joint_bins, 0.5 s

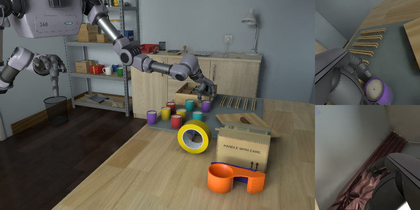R joints -17 9 140 146 36 -149, 475 -245 295, 80 -29 -53, 53 -7 84, 96, tips 15 -12 123, 26 105 124, 5 106 125, -16 106 122, -40 102 103. L joints 37 9 48 -28 -71 72, 616 456 72, 0 0 -100, -33 -95 0, 35, tips 15 -12 124, 24 -81 126, 5 -43 74, -11 -40 66, -27 -37 59. Torso joints 459. Base. Camera 1226 -632 496, -61 71 -35, 76 65 -2

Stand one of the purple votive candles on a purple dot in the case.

128 128 128 128 128 128 255 128 128 128 128 128 128 128 128 128 128 128 128 128 128 128 128 128 123 127 132 130 94 128 128 128 128 128 128 128 128 128 128 128 128 128 128 128 128 128 128 128
